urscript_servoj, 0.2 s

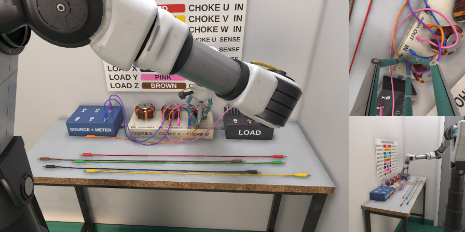R joints 3 60 -17 104 53 -70 33, 511 -490 66, 29 3 -96, 94 -20 28, 4, tips 0 -9 197, 4 6 198, -3 8 198. Torso joints 542. Base. Camera -383 -293 616, 86 -10 -50, -14 -99 -3
servoj([0.0560, 1.0418, -0.2883, 1.8108, 0.9230, -1.2197, 0.5707])
rq_move(249)
set_thumb([0.000, -0.009, 0.197])
set_index([0.004, 0.006, 0.198])
set_middle([-0.003, 0.008, 0.198])
set_torso([0.542])
set_base([0.000, 0.000, 0.0000])

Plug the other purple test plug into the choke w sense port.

servoj([0.0581, 1.0316, -0.2994, 1.7921, 0.9170, -1.2123, 0.5616])
rq_move(237)
set_thumb([0.000, 0.004, 0.193])
set_index([-0.013, -0.007, 0.189])
set_middle([0.014, -0.008, 0.189])
set_base([0.000, 0.000, -0.0003])
